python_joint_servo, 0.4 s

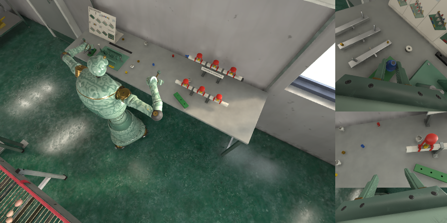R joints 102 98 -82 143 -126 80 16, 390 -350 1106, 60 10 -79, 17 -99 0, 72. L joints 61 79 -78 73 -139 41 48, 504 692 910, 53 43 -73, 63 -78 0, 26. Torso joints 343. Base. Camera -362 -928 2437, 35 24 -91, 51 -86 -2
right.servo_j([1.773, 1.716, -1.434, 2.502, -2.197, 1.400, 0.278])
right.gripper.move(0.072)
left.servo_j([1.073, 1.385, -1.361, 1.281, -2.427, 0.709, 0.836])
left.gripper.move(0.026)
torso.move(0.343)
base.move(0.000, 0.000, 0.000)

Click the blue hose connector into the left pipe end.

left.servo_j([1.187, 1.471, -1.284, 1.389, -2.385, 0.912, 0.639])
left.gripper.move(0.018)
